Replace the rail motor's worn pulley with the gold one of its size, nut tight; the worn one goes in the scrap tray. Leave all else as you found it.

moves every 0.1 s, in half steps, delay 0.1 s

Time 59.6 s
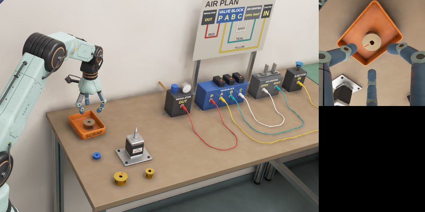C534 R457764630500600500560500580061t500462647i533520647m466520647e432667555

R519414463500436500500t500498500
R532446436498438499500
R545472418498440499500
R549490411498444499500
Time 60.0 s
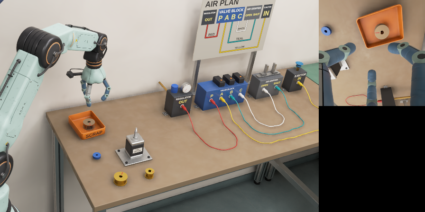C534 R463749619500600501517499598065t500460647i535520647m465520647e431658545

R550498409498446499500
R549500406498448499500
R548500408498448499500
R548500408498448499500
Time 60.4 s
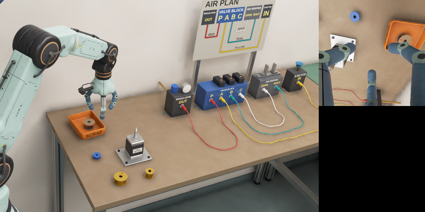C534 R475748596500600501472499596065t500460647i535520647m465520647e432649529

R549502406498448499500
R549502406498448499500
R548500408498448499500
R550500409498446499500
